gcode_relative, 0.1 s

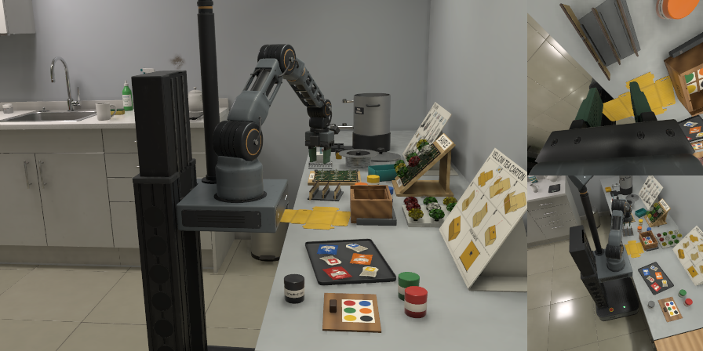R 266 462 159, 0 -1 -100, 92 -39 1, 44. Base. Camera 405 -1564 616, -17 95 -25, 99 16 -3

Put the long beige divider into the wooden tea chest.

G91 G1 X-6.6 Y10.3 Z-11.6 A0.2 B0.0 C3.4 S44.5
